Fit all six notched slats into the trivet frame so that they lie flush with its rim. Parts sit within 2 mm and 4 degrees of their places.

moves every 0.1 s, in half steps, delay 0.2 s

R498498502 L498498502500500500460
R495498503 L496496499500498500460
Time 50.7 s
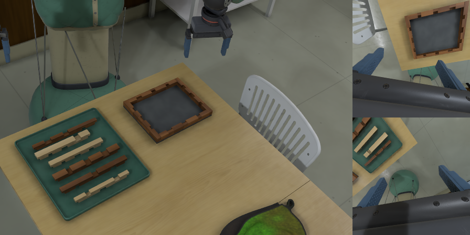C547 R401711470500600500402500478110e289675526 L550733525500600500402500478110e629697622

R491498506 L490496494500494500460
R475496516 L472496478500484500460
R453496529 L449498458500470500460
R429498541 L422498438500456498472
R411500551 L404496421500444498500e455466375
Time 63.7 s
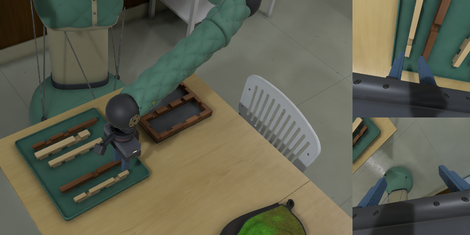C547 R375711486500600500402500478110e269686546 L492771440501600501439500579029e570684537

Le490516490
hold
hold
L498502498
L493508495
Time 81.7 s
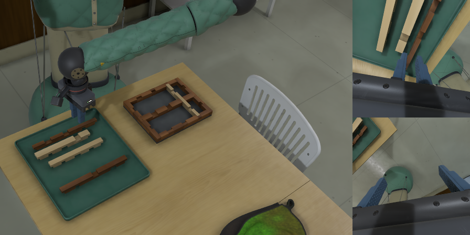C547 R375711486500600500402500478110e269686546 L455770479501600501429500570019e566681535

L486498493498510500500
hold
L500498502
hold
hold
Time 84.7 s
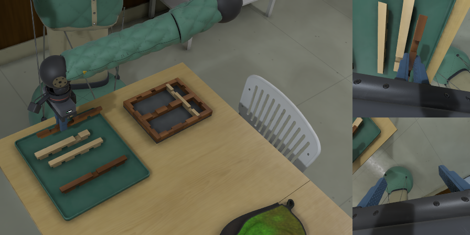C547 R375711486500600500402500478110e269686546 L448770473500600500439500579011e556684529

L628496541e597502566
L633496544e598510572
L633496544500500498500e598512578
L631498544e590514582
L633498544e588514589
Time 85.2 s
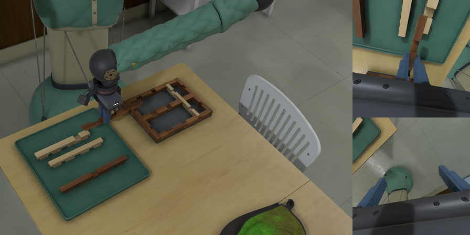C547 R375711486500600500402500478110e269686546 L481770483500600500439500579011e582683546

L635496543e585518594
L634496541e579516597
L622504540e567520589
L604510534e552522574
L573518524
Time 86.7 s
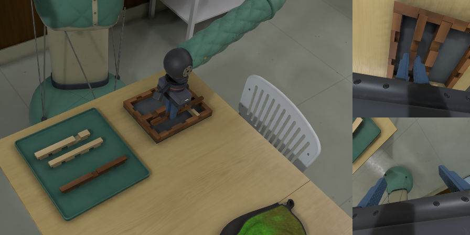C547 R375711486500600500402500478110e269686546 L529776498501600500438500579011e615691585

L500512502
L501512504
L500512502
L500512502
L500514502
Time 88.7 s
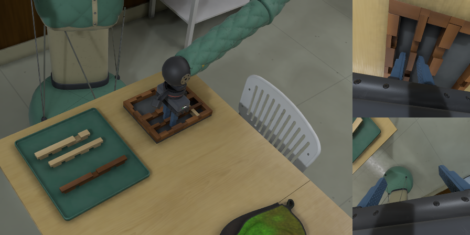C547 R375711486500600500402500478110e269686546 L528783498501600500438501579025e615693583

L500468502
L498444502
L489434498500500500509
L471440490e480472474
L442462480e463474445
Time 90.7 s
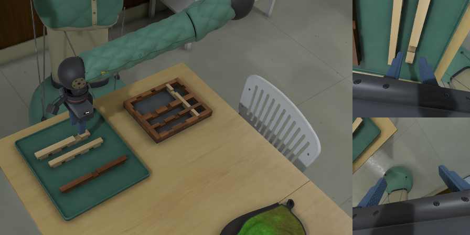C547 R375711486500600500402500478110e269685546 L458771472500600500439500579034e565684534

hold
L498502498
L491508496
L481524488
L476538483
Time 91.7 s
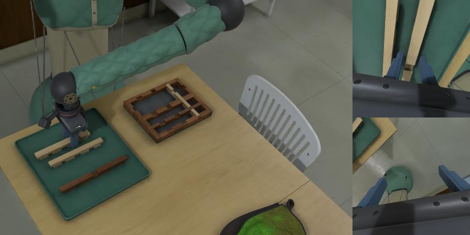C547 R375711486500600500402500478110e269686546 L453782468500600501439500579034e559691529

hold
hold
L502498500500500500466
hold
hold
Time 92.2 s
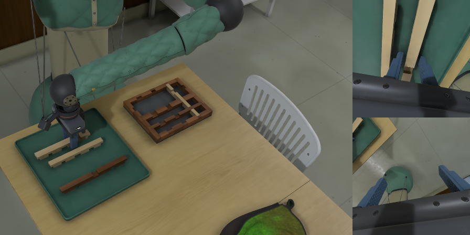C547 R375711486500600500402500478110e269686546 L453783468500600500439500579034e558691528

hold
hold
hold
hold
hold
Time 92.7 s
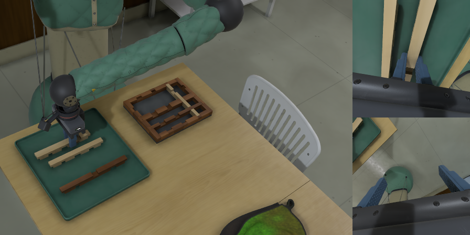C547 R375711486500600500402500478110e269686546 L453783468500600500439500579019e558691528

L501488504
L501476504
L502454502
L505438503500496500500
L517440513500486500500
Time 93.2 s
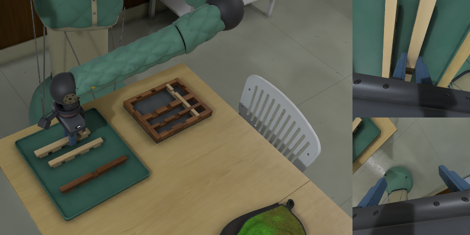C547 R375711486500600500402500478110e269686546 L453781468500600500439500579019e558690529

L534454525500474500500e527476520
L563474541500454500500e549476534
L585488557500436500500e568480548
L603496567500424500500e584486561
L607498572500420500500e585486569
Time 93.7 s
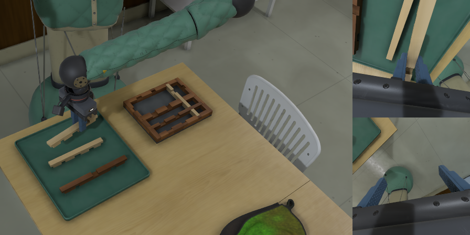C547 R375711486500600500402500478110e269686546 L462770474501600500421500562019e565682535

L609498574500416500500e587490575
L607498574502416500500e583494578
L609496572502416500500e583496584
L606498570502418500500e577500587
L599502566500424498500e570504585
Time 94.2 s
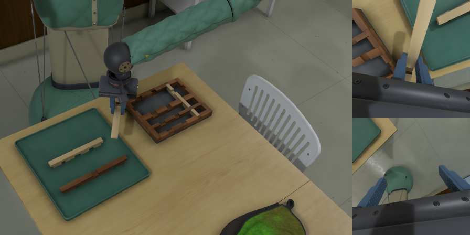C547 R375711486500600500402500478110e269686546 L492770494500600500401500486019e593677560

L589508560500432498500e560510577
L563518541500452500500e540518548
L536528525500472500500e521520522
L515526511502488500500e504514499
L505516505
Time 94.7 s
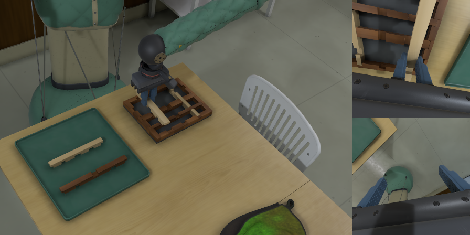C547 R375710486500600500402500478110e269686546 L510773506500600500419500441019e607678576

hold
hold
hold
L503504503
L502508502
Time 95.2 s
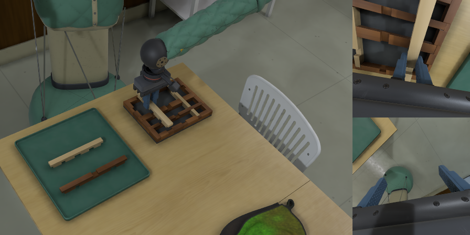C547 R375711486500600500402500478110e269686546 L511776507500600501421501438019e608680577

L500512502
L500512502
L500514502498500500500
L502512502
L501512504
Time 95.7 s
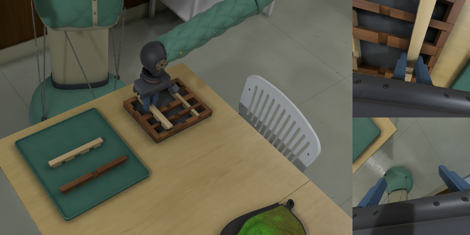C547 R375711486500600500402500478110e269686546 L511779507500600501421501438019e608681577

L500512502
L500512502
L502512502
hold
hold
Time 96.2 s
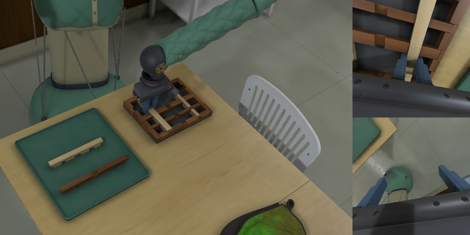C547 R375711486500600500402500478110e269686546 L511783507500600500421500438019e608683576

hold
L500502502500500500514
hold
hold
hold
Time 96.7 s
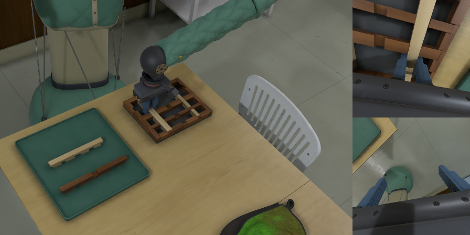C547 R375711486500600500402500478110e269686546 L511783507500600500421500438019e608684576

L502494502
L503486503
L501476504
L500456502e494480501
L500438498500498500500e493468504
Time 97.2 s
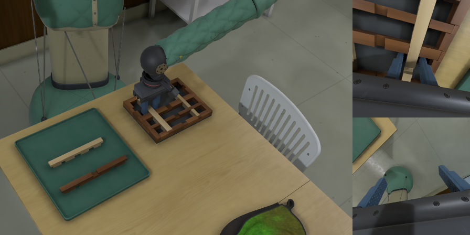C547 R375711486500600500402500478110e269686546 L512782507500600500421500438033e608684576

L490434484500488500500e486470491
L482450467500478500500
L468470440500460500500
L457490419500444500500
L445498404500434500500e424490409
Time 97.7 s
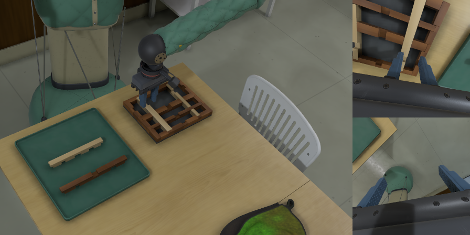C547 R375711486500600500402500478110e268686546 L509769502500600500429500430033e606677576

L442498396498430500500e416488408
L442496396498428498500e412490411
L444496396498426500500e413500415
L443496394498426500500e409506416
L444498396498430500500e406510421
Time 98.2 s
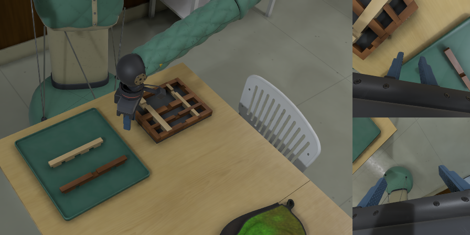C547 R375711486500600500402500478110e269686546 L495769476501600501482501402033e588673556

L442500396498430500500e403512424
L444502398498430500500e402516428
L453504410498438498500
L461506427498450498500
L477504454498468500500e443514466
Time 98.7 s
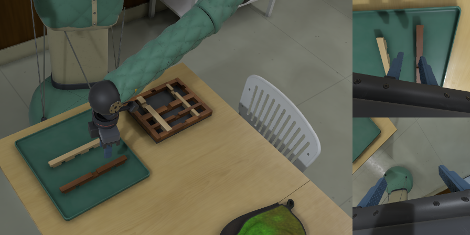C547 R375711486500600500402500478110e269686546 L480770449500600501544501410033e565673537

L491502477498484500500e461504480
L501498494498494500500e477502489
L500498502498498500500e485510489
hold
hold
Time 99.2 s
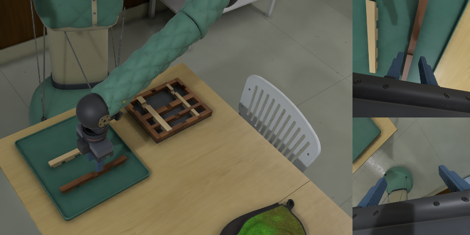C547 R375711486500600500402500478110e269686546 L475771440500600501561500421033e553673531

L505502505
L510508510
L520522516e501512496
L525536521e502508498
L523546519e499514494
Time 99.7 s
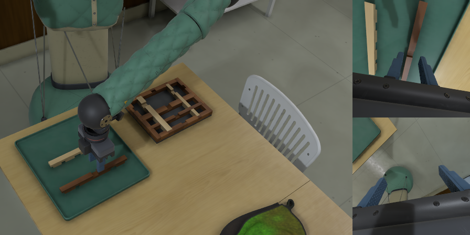C547 R375711486500600500402500478110e269686546 L476773441500600500561500421033e554673531

L515544513e493520489
L508532508e489522486
L503514503
L500504502
hold
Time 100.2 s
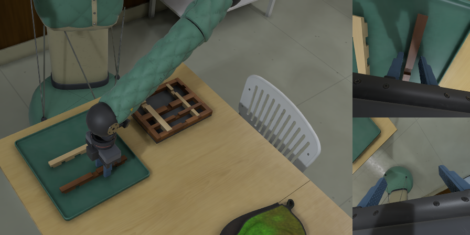C547 R375711486500600500402500478110e269686546 L480783444500600500561500421033e555673532

L501496504500500500467
hold
hold
hold
hold
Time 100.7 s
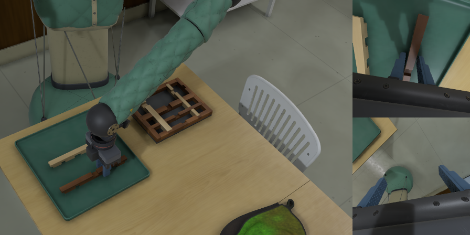C547 R375711486500600500402500478110e269686546 L480783444500600500561500421016e555674532

hold
hold
hold
L502490502
L502478502
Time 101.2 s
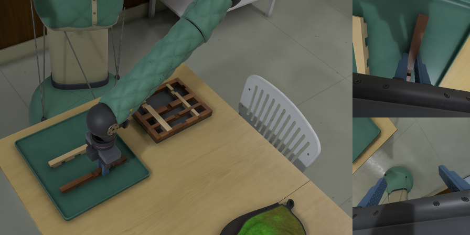C547 R375711486500600500402500478110e269686546 L480783444500600500561500421015e555674532

L500454502
L501436506500504500500e495480505
L507436515500516500500
L514452526500530500500
L522474544500550500500
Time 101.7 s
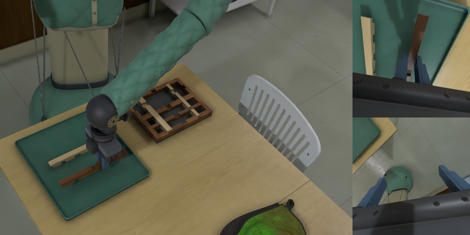C547 R375711486500600500402500478110e269686546 L480774444500600500559500419015e556670533

L528490559500572500500e548512524
L534498570500584500500e556516528
L536498576502592500500e560520531
L537496580502596500500e563522535
L536496578502594500500e559522536
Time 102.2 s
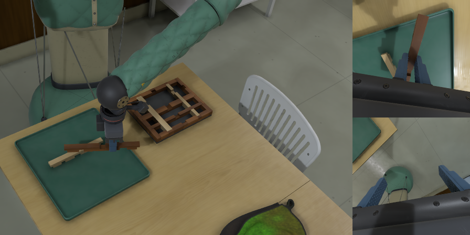C547 R375711486500600500402500478110e269686546 L487770458501600499506499400015e568668541

L538498577502594500500e558522538
L538500577502594500500e556524539
L536498578502594500500e554522541
L537498580500596500500e555522545
L536496578500594500500e554522547
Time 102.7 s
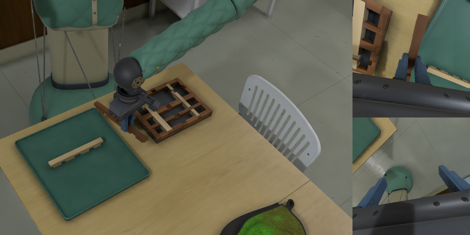C547 R375711486500600500402500478110e269686546 L496770477501600500430500429015e585671553

L536496576502594500500e549522546
L536498576502594500500e548524547
L536498576502594500500e548522551
L538498577502594500500e547524553
L536498576502594500500e545520555
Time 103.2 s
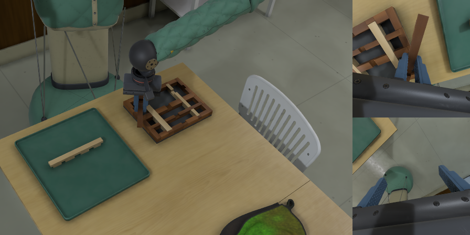C547 R375711486500600500402500478110e269686546 L505770497501600499400501506015e600675568

L532502569500586500500e538522549
L531508563500576500500e533522544
L522520544502552500500
L512528526500530500500
L505526513500514500500
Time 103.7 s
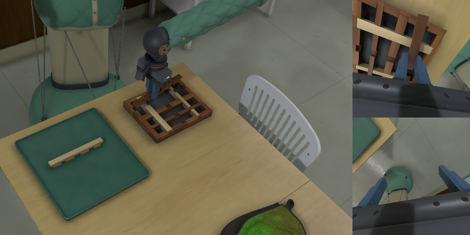C547 R375711486500600500402500478110e269686546 L513771514500600499431501572015e611680583

L503514505
L502504502
L500500502500500500500
hold
hold
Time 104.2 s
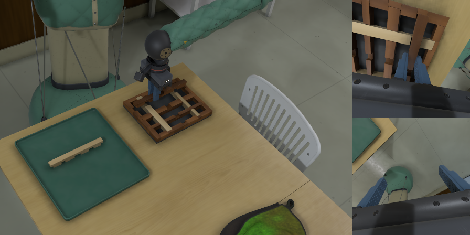C547 R375711486500600500402500478110e269686546 L514776516500600499438501579015e613683585

hold
L502502502
L502506502
L502510502
L502512502
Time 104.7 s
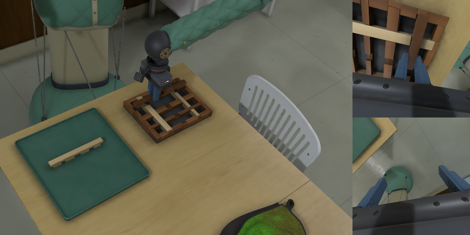C547 R375711486500600500402500478110e269686546 L514777516500600500438500579015e613684585

L500514502
L500514502
L500514502
L502512502
L502510502
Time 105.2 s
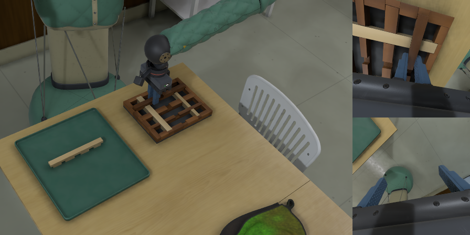C547 R375711486500600500402500478110e269686546 L514780516500600500438501579015e613686584

L500508502e493498489
L500504502e491498488
hold
hold
hold
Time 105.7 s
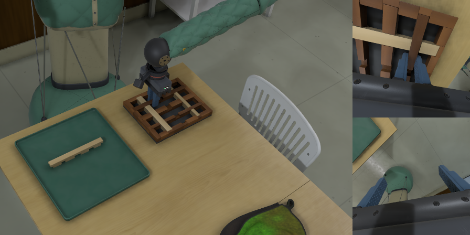C547 R375711486500600500402500478110e269686546 L514783516500600500438501579015e613686583

L502500502500500500514
hold
hold
hold
hold
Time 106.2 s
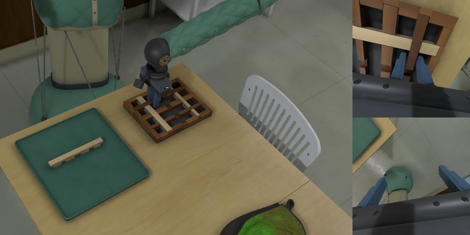C547 R375711486500600500402500478110e269686546 L514783516500600500439500579029e613686583

hold
L500494502
L500486502
L500468502
L500444502
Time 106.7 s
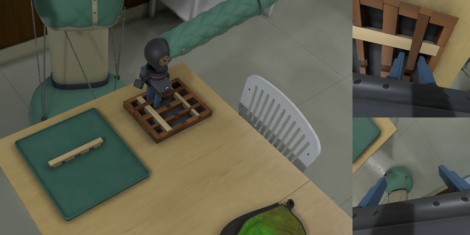C547 R375711486500600500402500478110e269686546 L514783516500600500438500579029e613686583

L493434495500500500505
L481444482e481472480
L464464459e461474447
L442482435e442482417
L426494416e429492397
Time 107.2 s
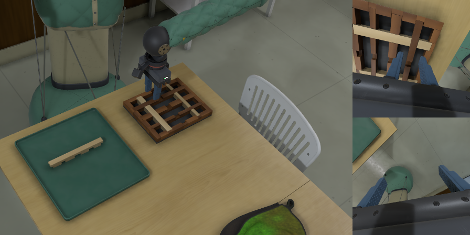C547 R375710486500600500402500478110e269686546 L512770514500600500439501579034e612681584

L418498408e418496391
L416498408e415500396
L413498407e409508398
L415498406e408510404
L415498404e403516407
